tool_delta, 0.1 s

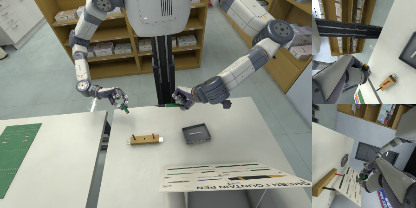R -229 582 487, 56 35 -75, 82 -19 53, 6, tips 15 35 124, 24 55 126, 6 56 126, -10 42 56, -22 41 51. L 30 545 425, -64 75 -14, 3 -16 -99, 0, tips 36 -57 108, 21 -42 63, 5 -40 64, -10 -37 59, -22 -37 55. Base. Camera 755, -9 76 64, 99 11 0

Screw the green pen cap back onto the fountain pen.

R474506511475479458494t502515495i498491497m500492496r499501499l500501499 L500500500t493476472i499503500m500500500r500500501l500500500 B500500500
